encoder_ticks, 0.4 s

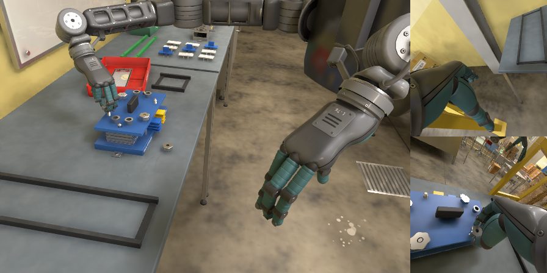R joints 84 47 -86 52 124 -92 -96, 599 -359 103, -1 0 -100, -21 98 0, 22, tips 15 29 124, 24 67 126, 6 64 125, -10 44 55. L joints 59 56 -39 126 57 -98 51, 496 235 229, 0 0 -100, -100 0 0, 96, tips 15 12 123, 21 -106 124, 4 -106 125, -12 -107 122. Torso joints 263. Base. Camera 792 433 533, -46 -69 -56, -85 53 5
3009,2578,1068,2645,3459,999,951,22,15,29,124,24,67,126,6,64,125,-10,44,55,2714,2687,1604,3481,2698,932,2631,96,15,12,123,21,-106,124,4,-106,125,-12,-107,122,263,0,0,2048

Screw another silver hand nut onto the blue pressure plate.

3004,2579,1069,2646,3458,1003,949,7,16,43,120,22,57,123,6,57,122,-10,44,55,2714,2687,1604,3482,2698,932,2631,96,15,12,123,21,-106,124,4,-106,125,-12,-107,122,263,0,0,2048
